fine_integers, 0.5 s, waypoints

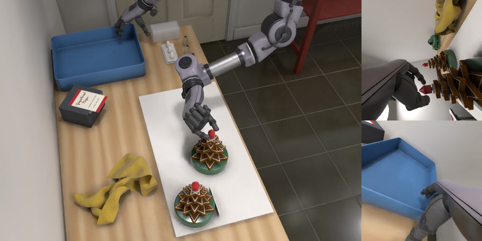R 621 41 52, 0 0 -100, 100 0 0, 96, tips 15 -12 123, 26 105 124, 5 106 125, -16 106 122, -40 102 103. L 368 640 160, -64 67 -37, -62 -74 -26, 15, tips 14 -25 125, 22 -67 125, 5 -43 72, -11 -40 64, -27 -38 58. Base. Camera 486 1317 1062, -3 -62 -78, -100 5 -1
62122,4078,5214,-22214,-22214,2,9600,1502,-1204,12307,2592,10541,12444,500,10632,12533,-1610,10622,12173,-3972,10201,10319,36769,63964,15979,-21336,5769,12760,1523,1448,-2524,12452,2230,-6749,12548,500,-4346,7189,-1133,-3990,6384,-2712,-3783,5782,0,0,0

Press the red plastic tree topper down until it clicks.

62125,4105,5218,-22211,-22211,3,9600,1499,-1201,12307,2592,10539,12445,500,10631,12533,-1610,10615,12175,-3972,10200,10320,36643,64187,19250,-23078,4230,11107,1497,1460,-2538,12455,2272,-6745,12483,500,-4339,7314,-1148,-3969,6532,-2720,-3797,5925,3,6,0
